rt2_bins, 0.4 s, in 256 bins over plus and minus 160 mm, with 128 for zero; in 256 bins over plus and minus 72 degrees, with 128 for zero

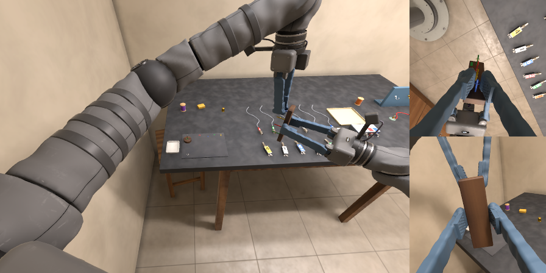R 573 -65 273, 28 96 1, 96 -28 0, 32. L 584 -28 320, -4 -15 -99, 96 -27 0, 8. Camera 98 27 631, 68 24 -69, 33 -94 0

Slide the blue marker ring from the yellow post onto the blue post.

0 128 128 128 128 128 128 210 128 128 128 128 128 128 225
